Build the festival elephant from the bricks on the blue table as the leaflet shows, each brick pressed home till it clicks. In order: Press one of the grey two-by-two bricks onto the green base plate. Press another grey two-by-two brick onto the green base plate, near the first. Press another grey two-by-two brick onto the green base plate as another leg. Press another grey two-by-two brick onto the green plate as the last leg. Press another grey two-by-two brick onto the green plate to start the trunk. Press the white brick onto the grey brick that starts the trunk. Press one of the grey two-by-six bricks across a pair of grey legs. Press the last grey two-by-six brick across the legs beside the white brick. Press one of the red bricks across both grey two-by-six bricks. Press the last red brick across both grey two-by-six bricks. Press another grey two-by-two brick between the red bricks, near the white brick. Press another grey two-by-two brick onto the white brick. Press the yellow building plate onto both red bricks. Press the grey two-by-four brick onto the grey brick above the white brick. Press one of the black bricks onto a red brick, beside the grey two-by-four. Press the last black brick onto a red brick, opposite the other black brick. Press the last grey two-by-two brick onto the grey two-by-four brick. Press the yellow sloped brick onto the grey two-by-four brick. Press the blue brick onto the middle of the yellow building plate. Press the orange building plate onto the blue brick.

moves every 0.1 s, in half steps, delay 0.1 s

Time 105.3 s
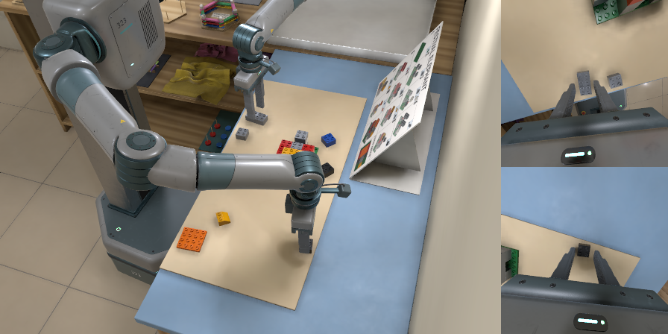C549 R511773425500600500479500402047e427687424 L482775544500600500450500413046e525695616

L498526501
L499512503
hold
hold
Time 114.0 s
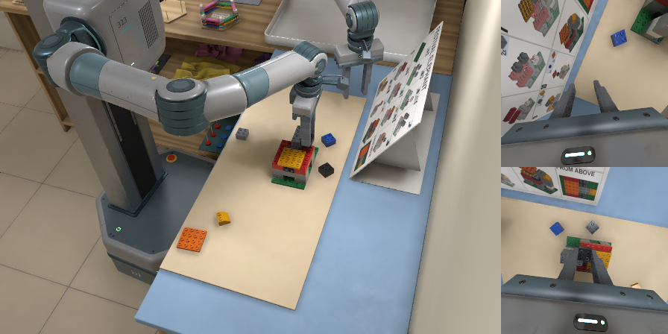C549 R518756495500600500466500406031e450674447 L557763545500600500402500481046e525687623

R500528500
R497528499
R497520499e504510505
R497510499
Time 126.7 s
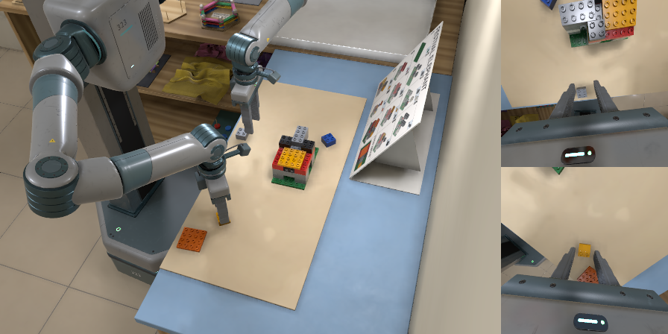C549 R458773449500600500527500404047e388682407 L478765521501600500467500406046e522683592

L455552537
L476536520e502520499
Le501508502
hold
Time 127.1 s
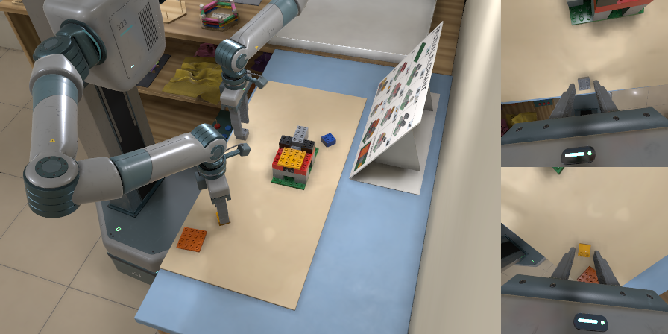C549 R458773449500600500527500404047e388683407 L471773527500600500466500406046e522689592

hold
hold
L499518503
L497534504500498500500
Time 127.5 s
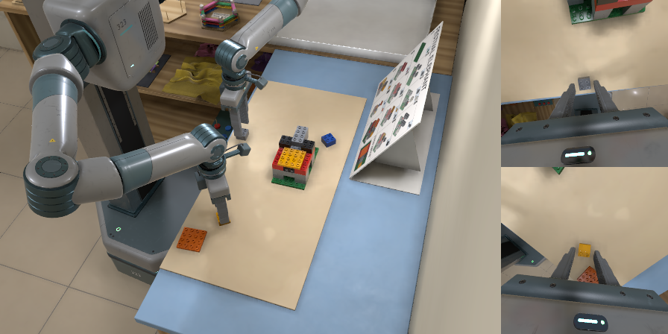C549 R458773449500600500527500404047e389682407 L471774527500600500466500406046e522690592

L497538504
L499526503
L499512503
hold
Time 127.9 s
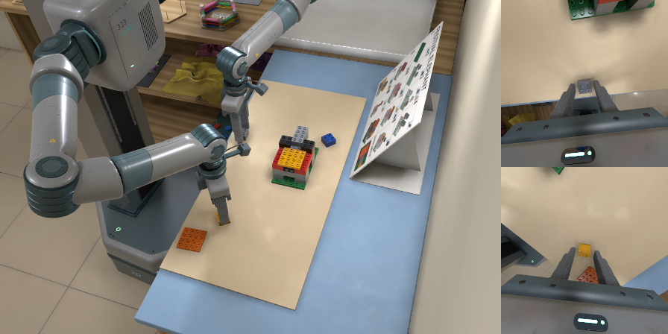C549 R458773449500600500527500404047e389682407 L471779527500600500467500405046e522694592

hold
L499498503500500500460
L499498503500500500460
L499498503500500500462
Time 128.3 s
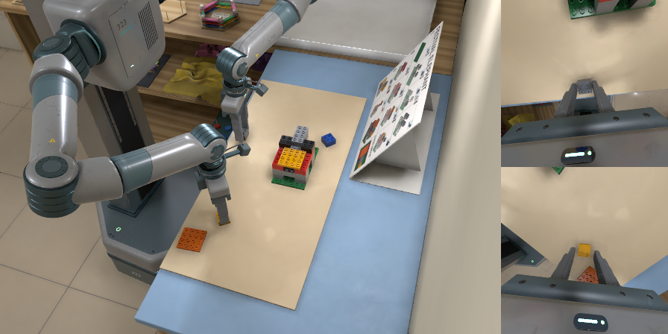C549 R458773449500600500527500404047e389682407 L471779527500600500467500405031e522694592

hold
L499494503
L499470503
L501442502
L498420501
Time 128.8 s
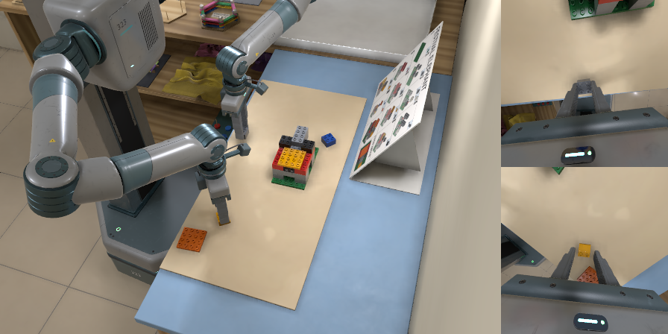C549 R458773449500600500527500404047e389682407 L471775527500600500467500405030e522691592

L504414498
L530416484
L562422464
L590436446e500456509
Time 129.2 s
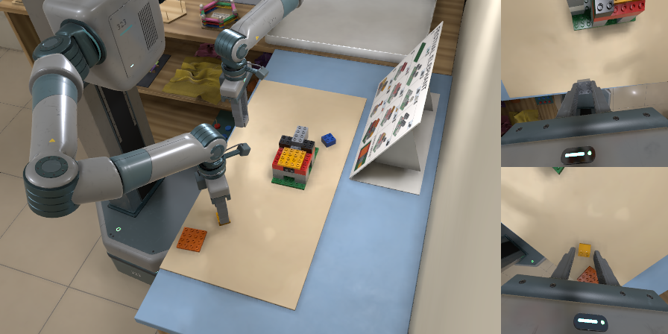C549 R458773449500600500527500404047e389682407 L475761524500600500467500406030e522682594

L605450437
L612464433499502498500
L614474433
L614484433
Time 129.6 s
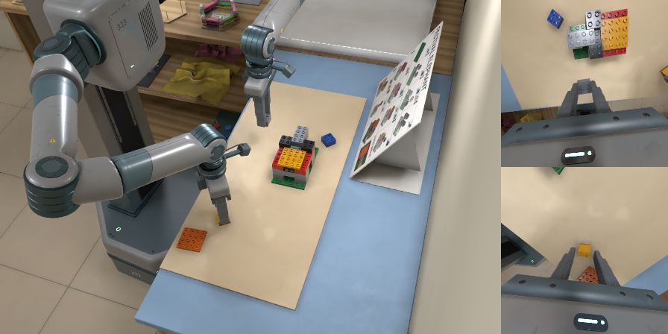C549 R458773449500600500527500404047e389682407 L491755514499600501467500406030e522678593

L610494434
L591510446
L566522462499502498500
L537526480e495516480
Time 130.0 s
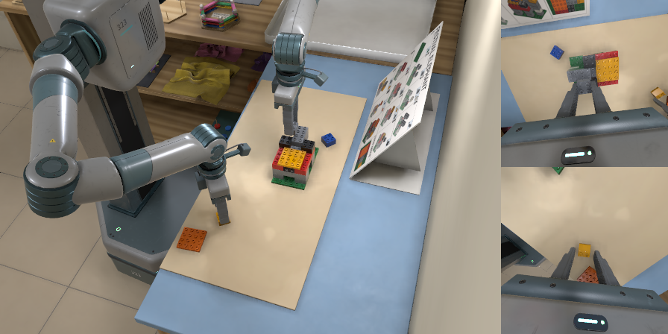C549 R458773449500600500527500404047e389682407 L510755503499600501466500406030e520681587

L516524492
hold
hold
L499502503
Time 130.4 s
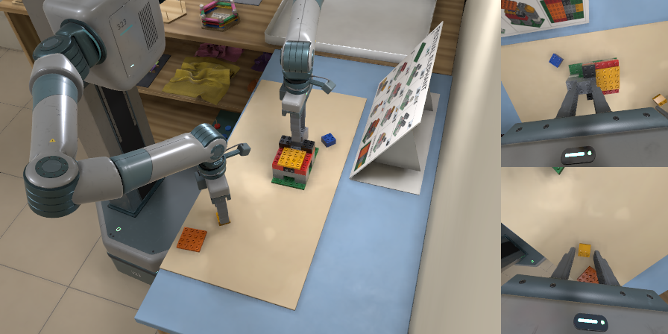C549 R458773450500600500527500404047e389682407 L512758502500600501466500406030e520682586

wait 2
L496502502
L495500503500498500500
hold
L496502502
L499510503
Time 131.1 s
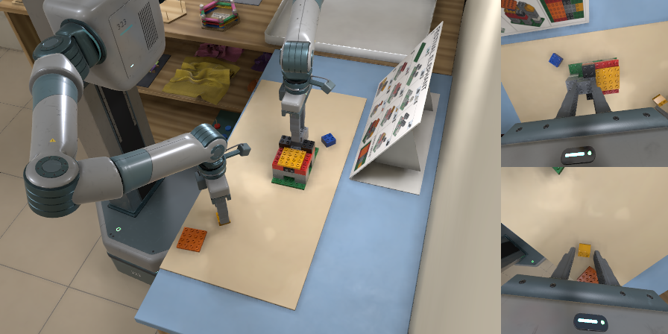C549 R458773449500600500527500404047e389682407 L512758501500600501466501406030e520682586

L499520503
L499520503
hold
L499508503
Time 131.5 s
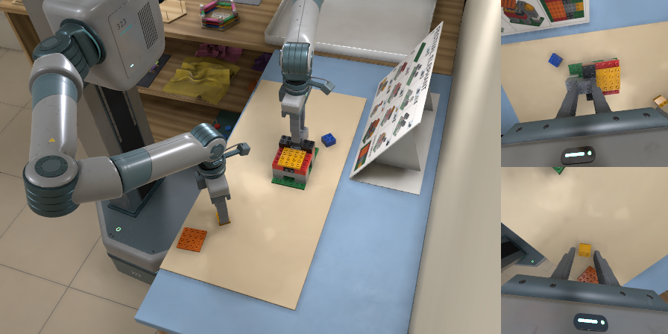C549 R458773450500600500527500404047e389682407 L512759501500600500466500406030e520682586

L499500503
hold
hold
hold
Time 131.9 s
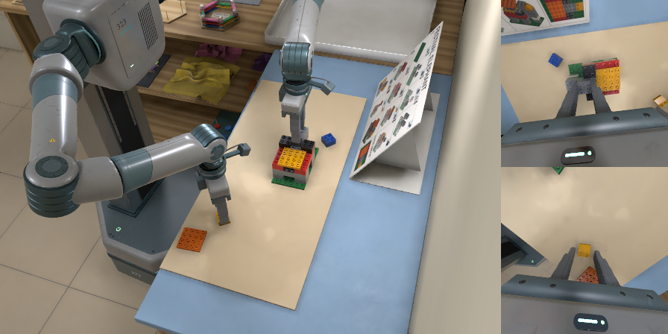C549 R458773449500600500527500404047e389682407 L512759501500600500466500406030e520682586

R499516503
R502534504
R502538504
R501526502
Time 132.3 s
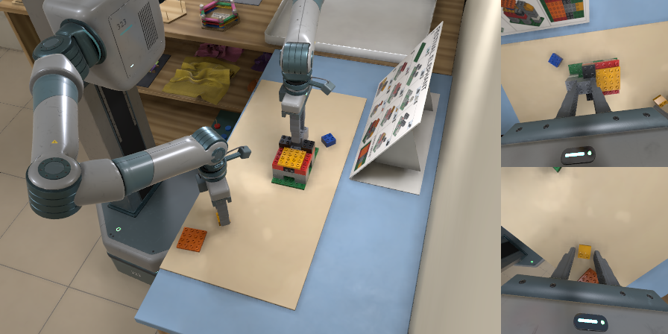C549 R458777450500600500527500404047e389684407 L512759501500600500466500406030e520682586

R499512503
hold
hold
R499498503500500500460 L499498503500500500510
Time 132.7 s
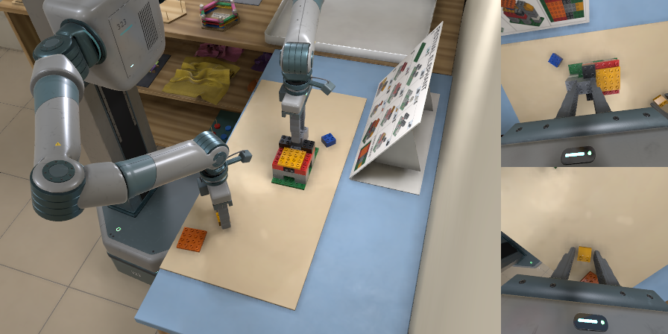C549 R458780450500600500527500404047e390686407 L512759501500600500466500406030e520682586

R499498503500500500460 L499498503500500500508
R499498503500500500468
hold
hold
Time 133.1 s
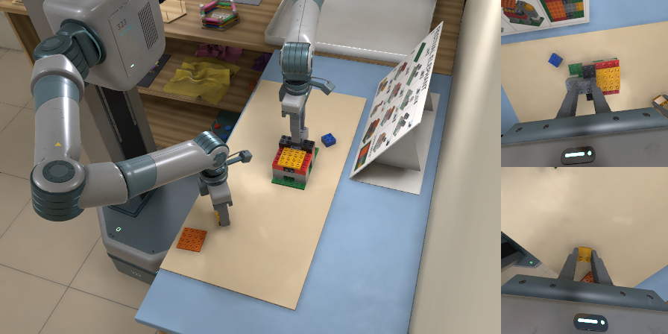C549 R459780450500600500527500404031e390686407 L512759501500600500466500406031e520682586

hold
R498490501 L499496503
R498458501 L499478503
R503422505500498500500 L503458507
R522402527500488500500 L525448535498506501500
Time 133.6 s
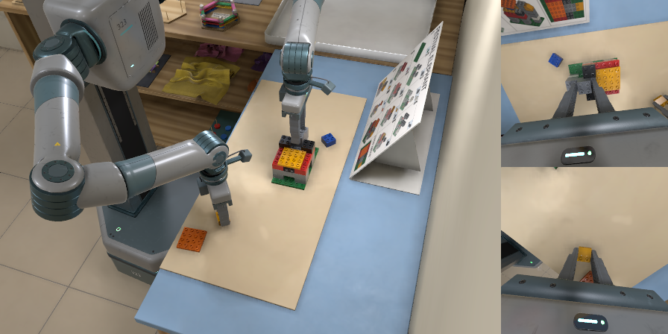C549 R458778450500600500527500404031e389685407 L512758501500600501466501406038e520682586

R547404553500478500500e560452520 L551454565498514501500
R569422576498466501500e596452534 L572474592500522500500e522488589
R584436589498460501500e614458544 L582492603500524500508e520496593
R587450596500458500500e619468550 L584504606500526500500e515506597
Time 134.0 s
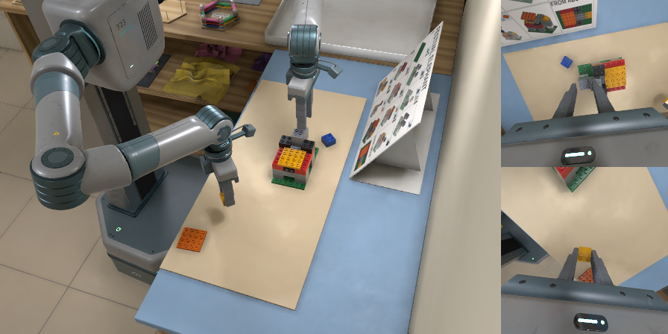C549 R465762456500600500537500407031e396677409 L519751510500600500460500408038e522678595

R588456598500456500500e618476557 L583508605500526500500e514510595
R588462598502456499500e617480564 L583510605500526500500
R591466598500456500500 L583514605500524500500
R592470600501456497500 L583520605502524499500
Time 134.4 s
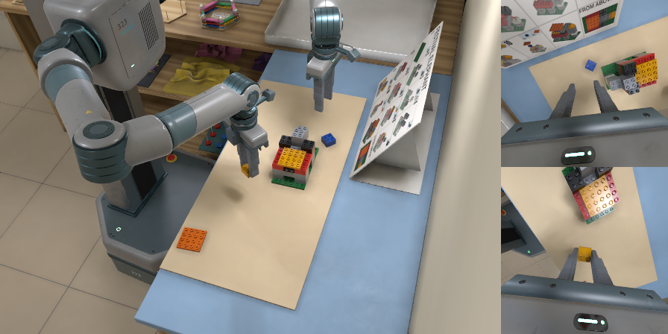C549 R480755472499600500560500420031e416671419 L533752527500600500446499416046e525679612

R592472600501454497500 L582524603502524499500
R592478600501454497500 L581528601501524497500
R591482598500454500500 L576530595499522498500e496520566
R591490598500456500500 L561536577500518500500
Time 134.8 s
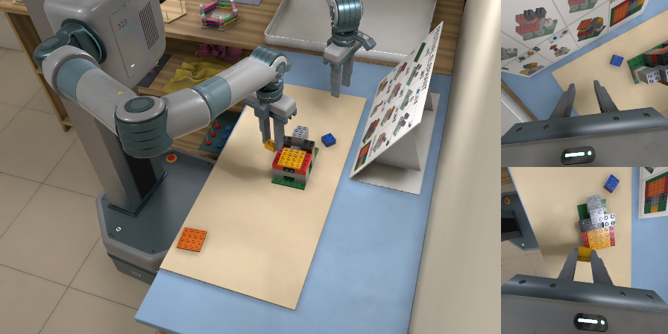C549 R496750489500600500579500438031e435670432 L548756545500600500435500424046e525683627

R587498594499458498500 L543536557502514499500
R570514577501466497500 L524526531
R550522554501474497500
R526520527501486497500
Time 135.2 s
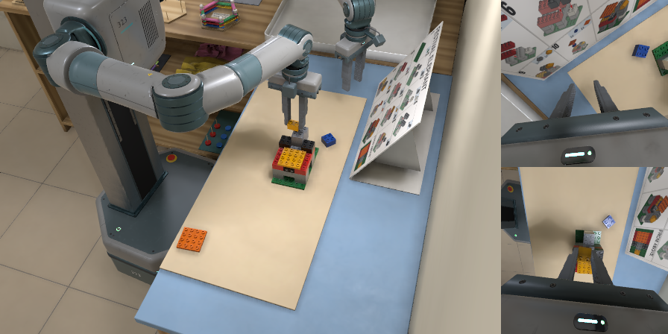C549 R511750505499600500592501460031e450671448 L557762556499600500428500431046e524686634

R510510511
R501502502
hold
hold
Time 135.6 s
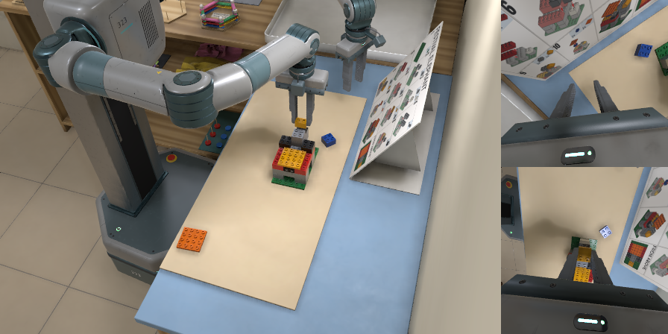C549 R515752509500600500594500466031e453673452 L557763556500600500428500431046e524686634

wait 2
R496498495 L495496498
L494496496
hold
L496498497
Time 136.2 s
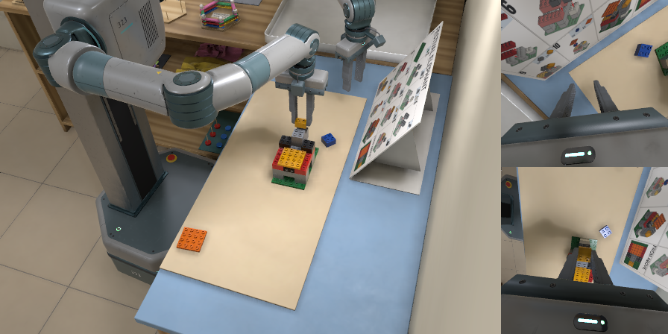C549 R515752509500600500594500466031e453673451 L557762556500600500428500431046e524686634

hold
hold
R496498502
R495498504
R496502506
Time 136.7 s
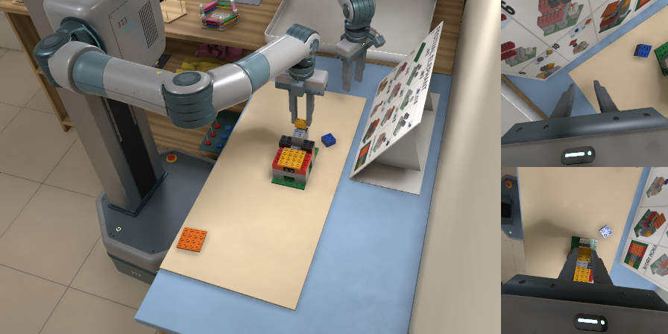C549 R515752509500600500594500466031e453673451 L557763556500600500428500431046e524686634

R497508504
R498518501
R497528499
R497528499
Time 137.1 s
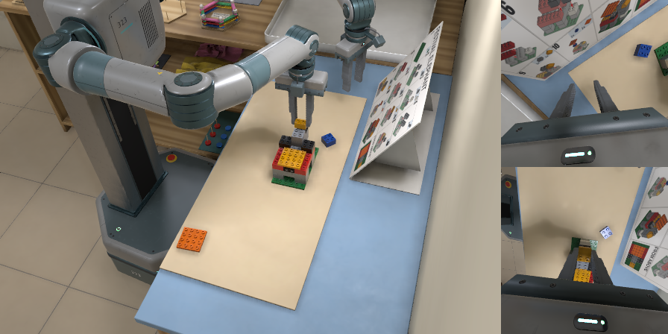C549 R515755509500600500594500466031e453675452 L557763556500600500428500431046e524686634

R496522497
hold
hold
hold
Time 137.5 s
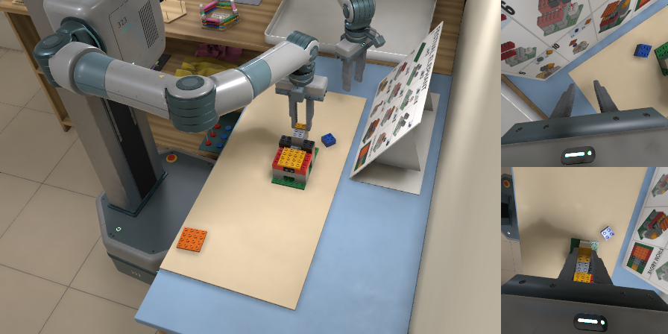C549 R515758509500600500594500466031e454677452 L557763556500600500428500431046e524686634

R496500495
hold
R496500495
R496502495
R496510497
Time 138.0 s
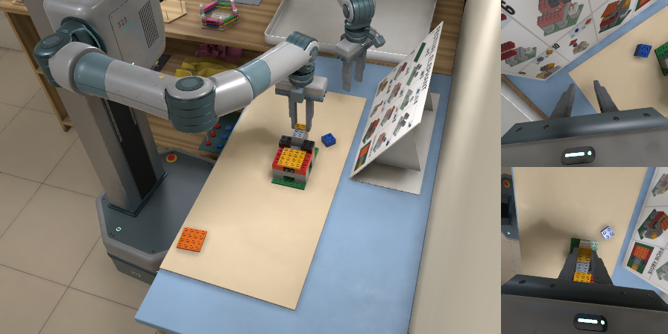C549 R515758509500600500594500466031e453677451 L557763556500600500428500431046e524686634

R497520499
R497520499
hold
R497508499
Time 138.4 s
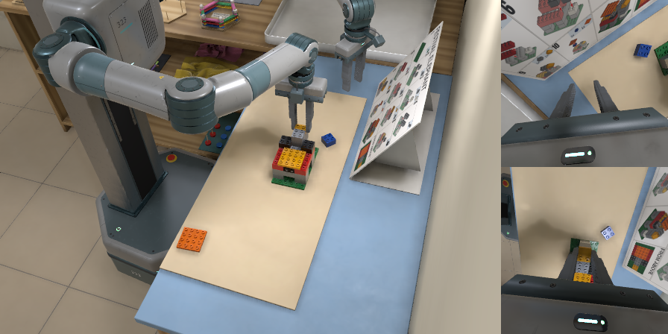C549 R515759509500600500594500466031e453678451 L557762556500600500428500431046e524686634

R497500499
hold
hold
hold
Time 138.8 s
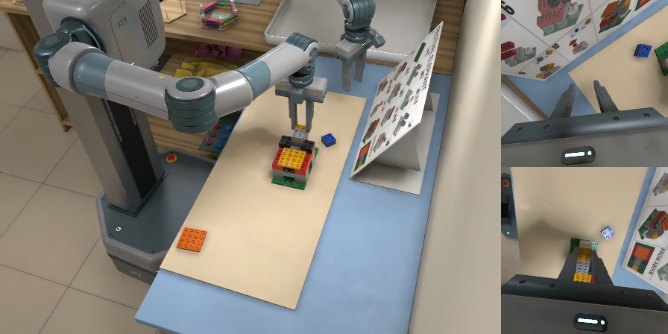C549 R515759509500600500594500466031e453677451 L557763556500600500428500431046e524686634

R497500499500500500510
R497500499500500500508
hold
hold
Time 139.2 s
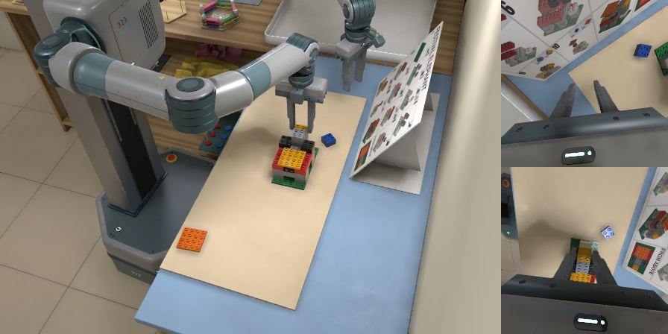C549 R515759509500600500594500466040e453678451 L557763556500600500428500431046e524686634

R496492502
R496474502
R491456495 L495496494500502500500
R468450469500498500500 L481490469500508500500
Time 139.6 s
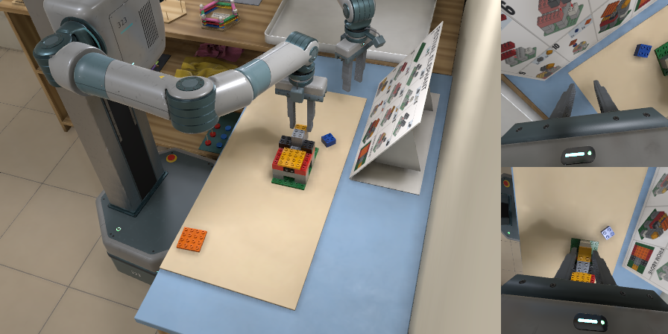C549 R515757509500600500594500466039e453677451 L557763556500600500428500431046e524686634

R439458441 L464486438500514500500
R411476416 L446492406500520500500
R402492405500498500540 L438504388500522500500e506506404
R396506403500496500500 L435520382500524500500e502510397
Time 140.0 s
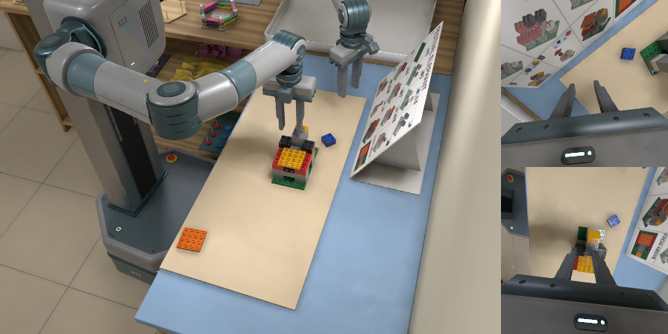C549 R503751497501600500594499467056e442672438 L550762543500600500421500438046e525686624

R397514405e403504413 L436528384500526500500
R398516407501496502500e399508417 L438536388499526498500
R398518407e395510424 L439540394499524498500
R398520407 L451544415497518499500
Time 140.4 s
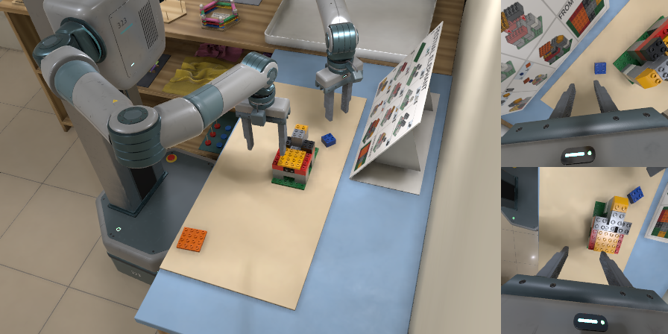C549 R488753483501600500595499469079e429673426 L541766525500600501414500449046e525688610

R400522406501498502500 L464540438498514501500
R401524408 L479528466
R402526409499496503500
R402528409498496501500e379518455
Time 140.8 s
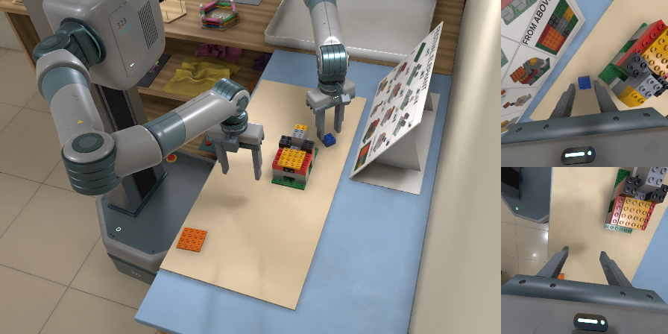C549 R471757467501600501595500470079e408676414 L535773515500600500410500456046e523692599

R402530409
R402532409498498501500
R403534411
R405540412499498503500
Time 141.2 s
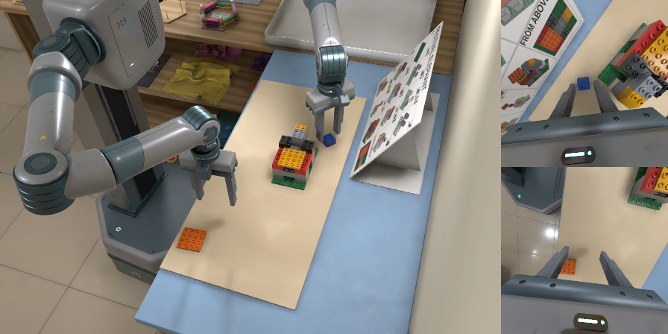C549 R452764449501600500596499472079e380681405 L535773515500600500410500456046e523693598

R410542417500496500500
R428544432
R446542452498498501500
R470528474
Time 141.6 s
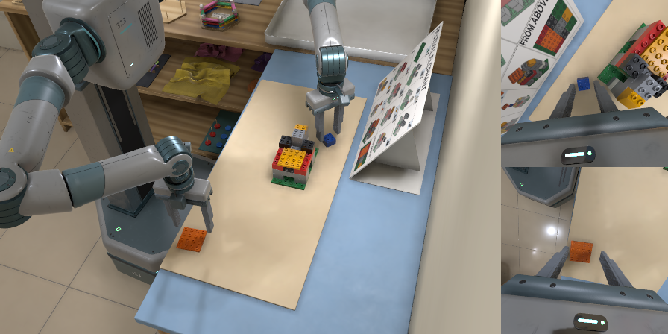C549 R440770437501600501596499473079e364685404 L535773514500600500410500456046e523693598

hold
hold
hold
hold
hold
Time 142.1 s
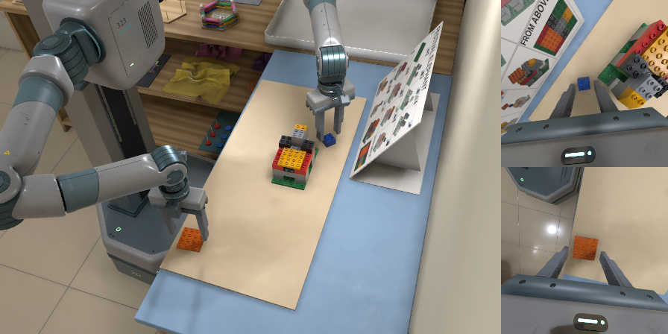C549 R437773434500600500596500473079e360686404 L535773515500600500410500456046e523693598

hold
R503498505 L500498504
hold
hold
hold
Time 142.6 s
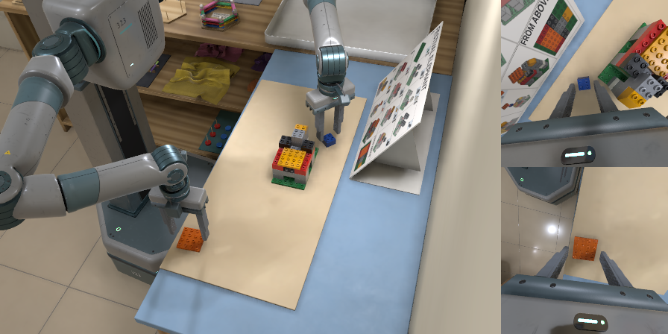C549 R438773435500600500596500473079e361686404 L535773515500600500410500456046e523693598

R499496503 L499498503
hold
L499502503
L499518503
L499534503
L499536503
L499526503
